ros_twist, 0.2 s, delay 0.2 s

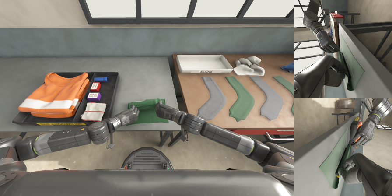R 387 -88 36, 81 0 -58, -1 100 0, 0, tips 18 52 119, 21 61 126, 4 51 124, -13 50 122, -28 52 109. L 362 90 36, 82 1 -57, -5 100 -7, 0, tips 13 -50 120, 22 -56 125, 3 -58 126, -12 -49 122, -28 -52 109. Base. Head 0 52. Camera 89 0 561, 58 0 -82, 0 -100 0

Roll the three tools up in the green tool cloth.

right_twist: {linear: {x: 0.001, y: -0.004, z: -0.020}, angular: {x: 0.00, y: 0.00, z: 0.00}}
right_gripper: {position: 0.000}
right_thumb: {thumb_x: 0.000, thumb_y: 0.000, thumb_z: 0.000}
right_index: {index_x: 0.000, index_y: 0.000, index_z: 0.000}
right_middle: {middle_x: 0.000, middle_y: 0.000, middle_z: 0.000}
right_ring: {ring_x: 0.000, ring_y: 0.000, ring_z: 0.000}
right_little: {little_x: 0.000, little_y: 0.000, little_z: 0.000}
left_twist: {linear: {x: 0.004, y: 0.004, z: -0.021}, angular: {x: 0.00, y: 0.00, z: 0.00}}
left_gripper: {position: 0.000}
left_thumb: {thumb_x: 0.000, thumb_y: 0.000, thumb_z: 0.000}
left_index: {index_x: 0.000, index_y: 0.000, index_z: 0.000}
left_middle: {middle_x: 0.000, middle_y: 0.000, middle_z: 0.000}
left_ring: {ring_x: 0.000, ring_y: 0.000, ring_z: 0.000}
left_little: {little_x: 0.000, little_y: 0.000, little_z: 0.000}
cmd_vel: {linear: {x: 0.000, y: 0.000}, angular: {z: 0.00}}
head: {pan: 0.00, tilt: 0.00}
